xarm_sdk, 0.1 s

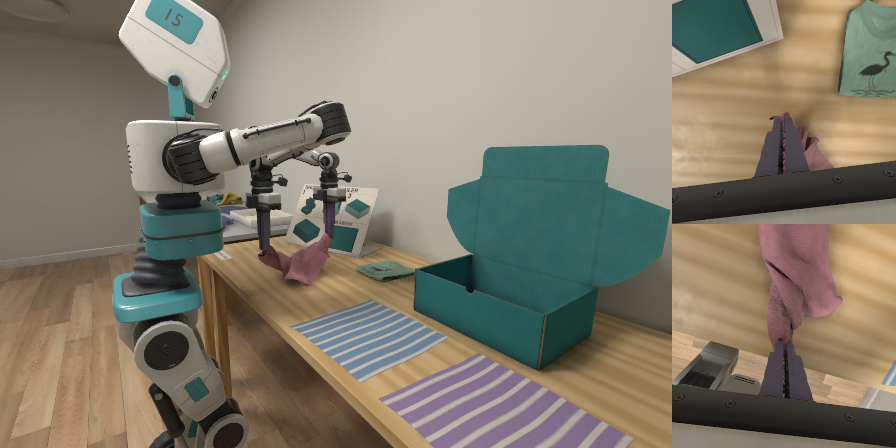R 265 -55 128, -1 -1 -100, 19 -98 0, 3. L 538 7 125, 0 0 -100, 20 -98 0, 4. Base. Camera -98 -1043 405, 52 83 -20, 84 -54 0
right.set_servo_cartesian([264.6, -55.1, 128.0, 179.8, 0.6, 11.1])
right.set_gripper_position(22)
left.set_servo_cartesian([538.0, 7.2, 124.9, -180.0, 0.1, 11.3])
left.set_gripper_position(24)
base.move(0.0, 0.0, 0.0)

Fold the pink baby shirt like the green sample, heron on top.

right.set_servo_cartesian([264.5, -55.1, 136.0, 179.8, 0.4, 11.4])
right.set_gripper_position(0)
left.set_servo_cartesian([538.0, 7.2, 133.4, -180.0, 0.1, 11.2])
left.set_gripper_position(0)
